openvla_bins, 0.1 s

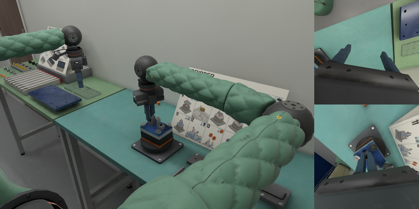R -28 51 1006, 5 89 46, 91 -23 34, 7. L -356 -108 1169, 5 89 46, -29 -43 86, 88. Camera 1487, -5 -89 -46

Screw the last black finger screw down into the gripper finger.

128 128 128 128 133 131 51 128 128 128 128 128 128 204
